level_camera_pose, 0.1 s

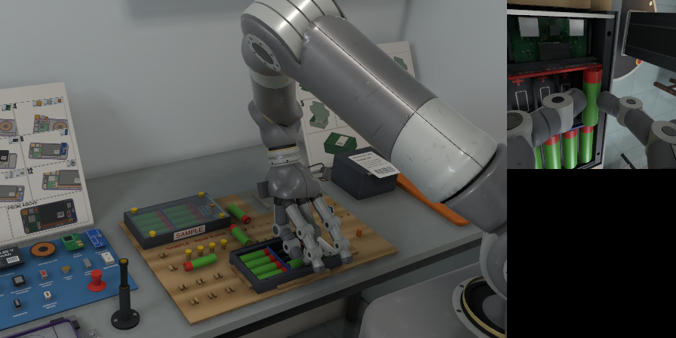R 141 674 937, 25 88 -40, 46 -47 -76, 9, tips 0 -17 175, 30 99 175, 0 15 177, -30 97 175. Camera 720, 3 47 88, 100 -7 0
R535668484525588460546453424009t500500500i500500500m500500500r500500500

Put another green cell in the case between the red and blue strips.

R535668484525588460546453424010t500498500i500499501m500502500r500499500
